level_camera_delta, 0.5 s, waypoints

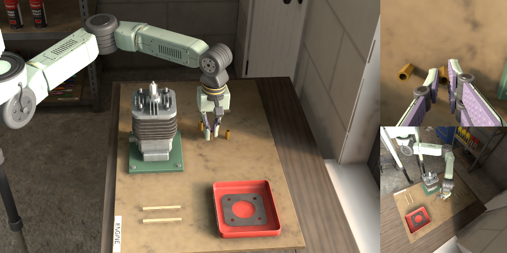R 78 963 1133, -1 100 0, -99 -1 -16, 12. Base. Camera 1005, 1 64 77, 100 -2 0

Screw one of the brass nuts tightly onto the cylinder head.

R500404500500446500489 B500500500
